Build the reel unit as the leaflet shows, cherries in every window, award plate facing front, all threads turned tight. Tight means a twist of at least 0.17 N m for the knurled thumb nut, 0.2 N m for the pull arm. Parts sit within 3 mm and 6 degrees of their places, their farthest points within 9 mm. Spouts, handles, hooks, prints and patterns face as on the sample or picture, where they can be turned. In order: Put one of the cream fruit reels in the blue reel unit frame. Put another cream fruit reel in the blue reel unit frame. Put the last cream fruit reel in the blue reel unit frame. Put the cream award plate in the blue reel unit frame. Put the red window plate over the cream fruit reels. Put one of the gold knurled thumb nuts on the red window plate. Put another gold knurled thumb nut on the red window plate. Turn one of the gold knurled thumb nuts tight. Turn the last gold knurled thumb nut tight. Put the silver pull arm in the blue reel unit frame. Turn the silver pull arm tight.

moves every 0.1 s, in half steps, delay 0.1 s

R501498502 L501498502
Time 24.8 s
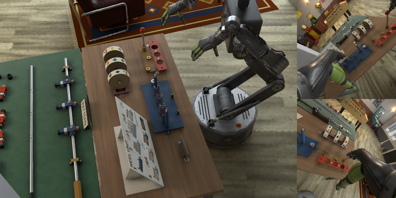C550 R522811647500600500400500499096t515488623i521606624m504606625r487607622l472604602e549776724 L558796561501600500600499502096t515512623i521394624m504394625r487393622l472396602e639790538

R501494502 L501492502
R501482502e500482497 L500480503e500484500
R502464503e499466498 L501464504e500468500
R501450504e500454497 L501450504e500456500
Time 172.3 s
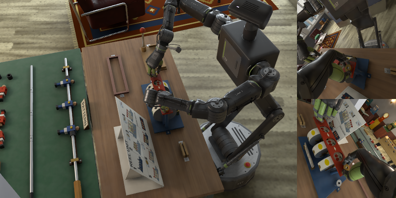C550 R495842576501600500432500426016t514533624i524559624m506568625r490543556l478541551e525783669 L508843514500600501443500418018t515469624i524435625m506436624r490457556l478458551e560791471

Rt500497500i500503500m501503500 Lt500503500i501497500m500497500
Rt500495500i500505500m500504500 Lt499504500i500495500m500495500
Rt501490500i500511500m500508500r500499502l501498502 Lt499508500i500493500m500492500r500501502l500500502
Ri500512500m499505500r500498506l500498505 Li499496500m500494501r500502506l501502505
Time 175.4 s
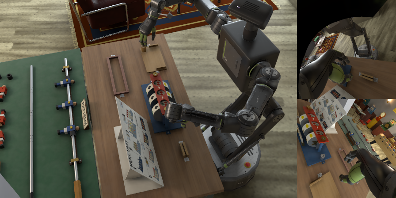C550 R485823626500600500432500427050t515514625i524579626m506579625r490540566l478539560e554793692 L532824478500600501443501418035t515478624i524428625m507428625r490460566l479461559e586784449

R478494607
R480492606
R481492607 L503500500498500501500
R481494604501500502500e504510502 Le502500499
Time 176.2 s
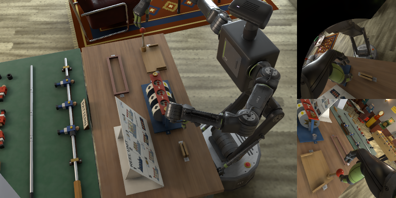C550 R476827669500600499432500427050t515514625i524579626m506579625r490540566l478539560e562798695 L531824478500600500443500418035t515478624i524428625m507428625r490460566l479461559e587784448

R501520502
R503506498
hold
hold
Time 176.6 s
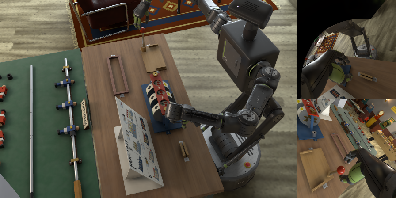C550 R476830670500600500432500427050t515514625i524579626m506579625r490540566l478539560e562799695 L531824478500600500443500418035t515478624i524428625m507428625r490460566l479461559e587784448

hold
R501512502
R501528504503502500500
R501536504
R501534502
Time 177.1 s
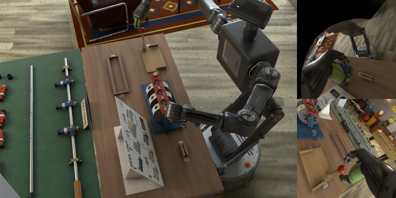C550 R475834671500600501431501428050t515514625i524579626m506579625r490540566l478539560e563799695 L531824478500600500443500418035t515478624i524428625m507428625r490460566l479461559e587784448

R503530500
R504524499
R503512498
R503502498
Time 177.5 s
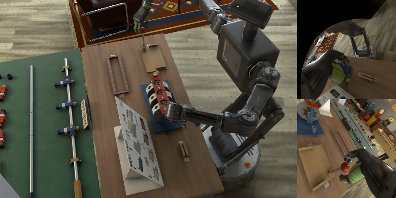C550 R476841671500600501431501428050t515514625i524579626m506579625r490540566l478539560e564799695 L531824478500600500443500418035t515478624i524428625m507428625r490460566l479461559e587784448

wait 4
R502496499
hold
hold
hold
R500496497t500512500i500488500m500488500
R498496497
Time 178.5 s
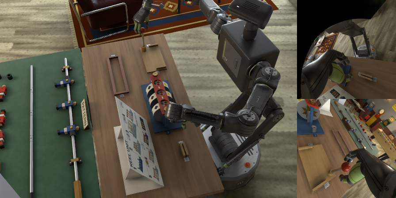C550 R475841671500600501431501428046t515516625i524577626m506577625r490540566l478539560e564799695 L531824478500600500443500418035t515478624i524428625m507428625r490460566l479461559e587784448

Rt500512500i500487500m500488500
Rt500502499i500498499m500499499
Rt500508498i499497499m500497499r500500498l500501499
Rt501515496i499495498m500495497r500500497l501500497
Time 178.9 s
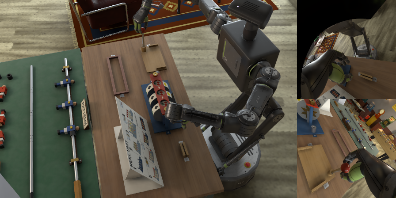C550 R475841670500600501431501428031t515523625i524569625m506569625r490540566l478539559e563799695 L531824478500600500443500418035t515478624i524428625m507428625r490460566l479461559e587784448

R504494499t501517495i499493498m500493497l501501497
R504478499t501517496i499491498m500491497r500500497
R502458499r500500497l501500498
R502448499l500500498
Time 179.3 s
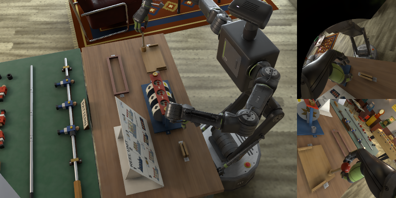C550 R475837671500600501431501428028t515525624i524568625m506569625r490540562l479540556e563799695 L531824478500600500443500418035t515478624i524428625m507428625r490460566l479461559e587784448

R505448496r500500497l500500498
R506450485500494500500
R510452470500486500500r500501497l500501498
R515456446500476500500
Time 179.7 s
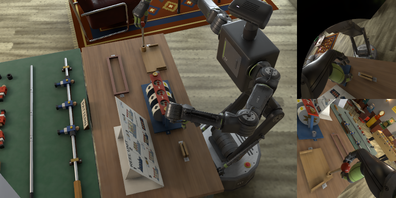C550 R475828669500600501433500426028t515525624i524568625m506568625r490540560l479540554e562798695 L531824478500600500443500418035t515478624i524428625m507428625r490460566l479461559e587784448

R519460426500468500500
R524472412502464499500t502517496r500501498l500501498
R527484407500462500500
R529494403500462500500
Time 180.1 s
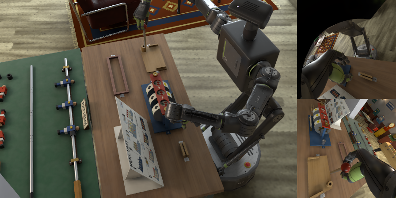C550 R480821650500600501455501410028t515525624i524568625m506568625r490542557l478541551e556794693 L531825478500600500443500418035t515478624i524428625m507428625r490460566l479461559e587784448

R529498403500462500500r499501499
R529500403499462498500
R528500401497462500500
R528500401498462501500e460472473
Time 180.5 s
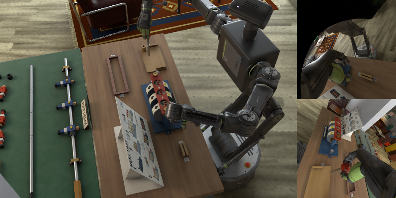C550 R485822629500600501483501402028t515525624i524568625m506568625r490542556l478542551e549791689 L531824478500600500443500418035t515478624i524428625m507428625r490460566l479461559e587784448

R529500403500462500500
R529498403500462500500
R529504406499464498500
R524506419497468500500
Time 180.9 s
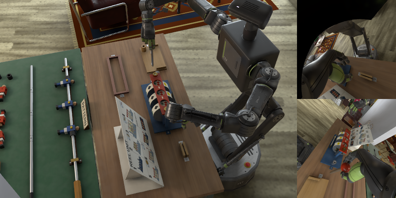C550 R491822608500600501511501401028t515525624i524568625m506568625r490542556l478542551e538785682 L531824478500600500443500418035t515478624i524428625m507428625r490460566l479461559e587784449

R519508436498474501500
R515510451500480500500e470486470
R511512464500478500500e473484470
R506506481498448501500
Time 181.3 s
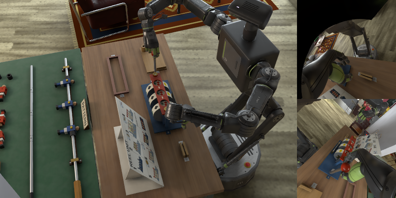C550 R493825597500600501529501404028t515525624i524568625m506568625r490542556l478542551e531782675 L531825478500600500443500418035t515478624i524428625m507428625r490460566l479461559e587784448

R504500495500414500500
R502496499499396498500
R502496499499392498500e445490417
R502498499500392500500
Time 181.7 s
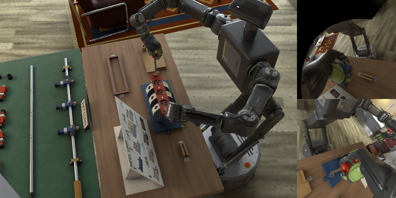C550 R493825596500600500584500445028t515525624i524568625m506568625r490542556l478542551e520780661 L531825478500600500443500418035t515478624i524428625m507428625r490460566l479461559e587784448

R503496500500392500500e459492419
R504496502500396500500e469486426
R502496503501406502500e482468436
R502498503503438500500e492468456
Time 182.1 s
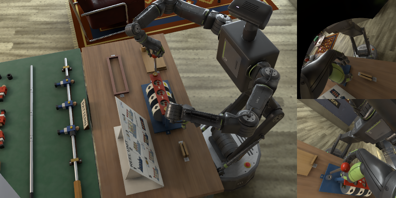C550 R494826596500600500598500518028t515525624i524568625m506568625r490542556l478542551e514777646 L531825477500600500443500418035t515478624i524428625m507428625r490460566l479461559e587784448

R501496502500472500500
R501498502500492500500
hold
hold
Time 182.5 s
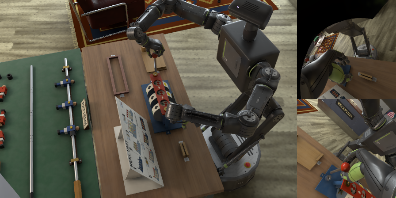C550 R494825596500600500595500530028t515525624i524568625m506568625r490542556l478542551e514774644 L532825478500600500443500418035t515478624i524428625m507428625r490460566l479461559e587784448

hold
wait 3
R502500503
hold
hold
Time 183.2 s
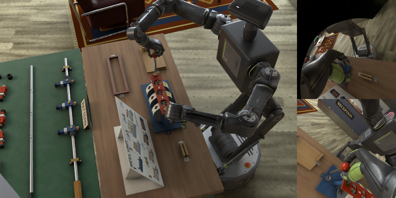C550 R494826596500600500595500530028t515525624i524568625m506568625r490542556l478542551e514774644 L531825478500600500443500418035t515478624i524428625m507428625r490460566l479461559e587784448

hold
R497502492e498496487
R489508486e495490474
R486510481500500503500e492490466
R486508481e493496470
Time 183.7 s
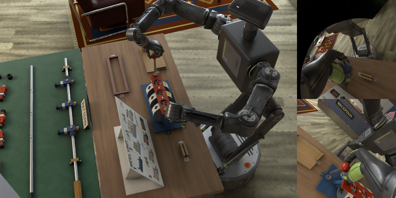C550 R492827594500600500595500530028t515525624i524568625m506568625r490542556l478542551e513773642 L532825478500600500443500418035t515478624i524428625m507428625r490460566l479461559e587784448

R492510489e493500478
R496512495501502502500
hold
hold
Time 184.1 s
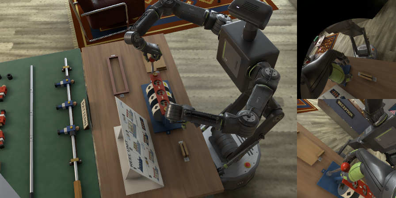C550 R490829591499600501596501530028t515525624i524568625m506568625r490542556l478542551e512773638 L531825477500600500443500418035t515478624i524428625m507428625r490460566l479461559e587784448

hold
hold
R503500500
R504502502
R504504502
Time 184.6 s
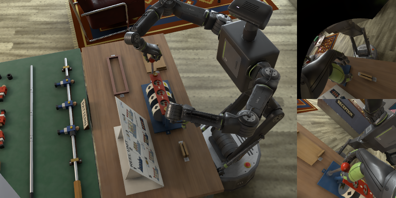C550 R490830591499600501596501529028t515525624i524568625m506568625r490542556l478542551e512773638 L532825477500600500443500418035t515478624i524428625m507428625r490460566l479461559e587784448

R501502502
R501502502
R503502500
R503504500
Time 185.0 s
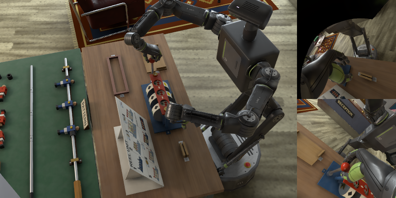C550 R490831591499600501596501529028t515525624i524568625m506568625r490542556l478542551e512774638 L532825477500600500443500418035t515478624i524428625m507428625r490460566l479461559e587784448

hold
R501498502
hold
hold
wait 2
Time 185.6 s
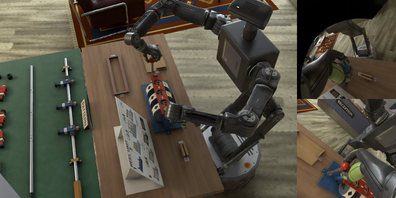C550 R490831591499600501596501529028t515525624i524568625m506568625r490542556l478542551e512774638 L532825477500600500443500418035t515478624i524428625m507428625r490460566l479461559e587784448

hold
R504488502
R505480504499498498500
R510476513
R516478521
R518482524
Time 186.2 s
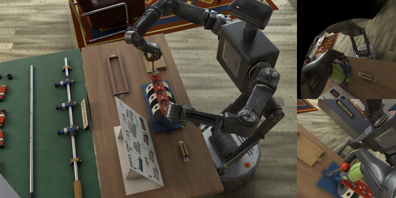C550 R490828592500600500595500530028t515525624i524568625m506568625r490542556l478542551e513773639 L531825477500600500443500418035t515478624i524428625m507428625r490460566l479461559e587784448

R518488521499498498500
R512492513
hold
R501496502
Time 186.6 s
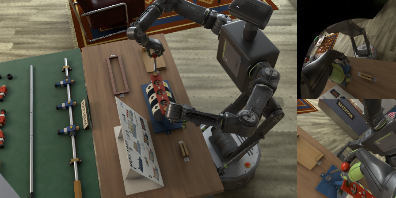C550 R494825596500600500595500531028t515525624i524568625m506568625r490542556l478542551e514772644 L532824478500600500443500418035t515478624i524428625m507428625r490460566l479461559e587784448

hold
hold
hold
R497502492
R490508483
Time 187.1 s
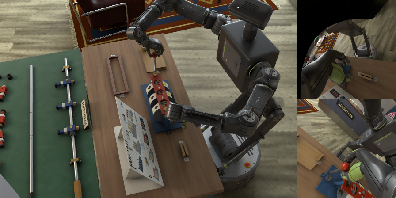C550 R493825596500600500595500531028t515525624i524568625m506568625r490542556l478542551e514772643 L532825478500600500443500418035t515478624i524428625m507428625r490460566l479461559e587784448

R486510478501502502500
R486510478
R492510486
R498510494498500501500e497502490
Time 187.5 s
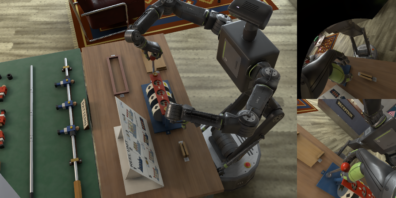C550 R490828592500600500595500530028t515525624i524568625m506568625r490542556l478542551e512774638 L531825477500600500443500418035t515478624i524428625m507428625r490460566l479461559e587784448

R500506500e500496493
Re500500497
hold
hold
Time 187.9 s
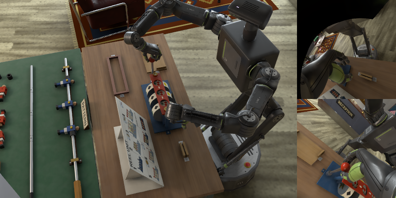C550 R489829591499600500595501530028t515525624i524568625m506568625r490542556l478542551e512773638 L532824478500600500443500418035t515478624i524428625m507428625r490460566l479461559e587784448

hold
R503500500
R503502500
R504504502
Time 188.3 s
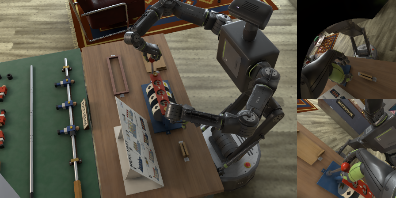C550 R489830591500600500595501530028t515525624i524568625m506568625r490542556l478542551e512774638 L531825477500600500443500418035t515478624i524428625m507428625r490460566l479461559e587784448

R504504502
R501502502
R501502502
R503502500
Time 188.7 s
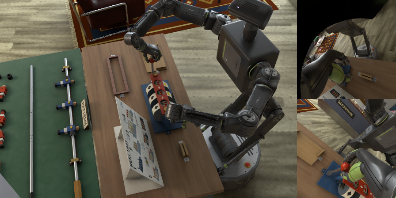C550 R489831591500600500595501530028t515525624i524568625m506568625r490542556l478542551e512774638 L532825478500600500443500418035t515478624i524428625m507428625r490460566l479461559e587784448

R503502500t500516496r500501500
R503502500
R503502500
hold
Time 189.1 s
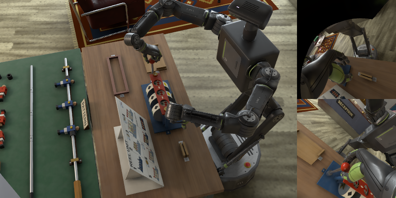C550 R490832591500600500595500530028t515525624i524568625m506568625r490543556l478542551e512775638 L532825477500600500443500418035t515478624i524428625m507428625r490460566l479461559e587784448

R501498502
hold
hold
R502500503500544500500e504502519
R502500503500590500500
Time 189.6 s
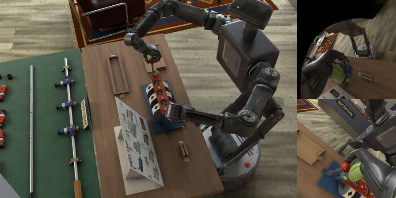C550 R490832591500600500596500527028t515525624i524568625m506568625r490543556l478542551e512775638 L532825477500600500443500418035t515478624i524428625m507428625r490460566l479461559e587784448

R501498504500610500500e521506567
R500498503498610501500
R501498502498610501500t503515496m499490497e538502584
R501498502500612500500
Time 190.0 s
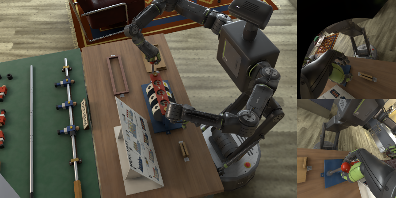C550 R490832592499600500582501443028t514526624i524568625m506569625r490543556l478542551e518776656 L532824478500600500443500418035t515478624i524428625m507428625r490460566l479461559e587784448

R500498500500612500500
R500498500498612501500
R500498503498608501500
R500498503498602501500
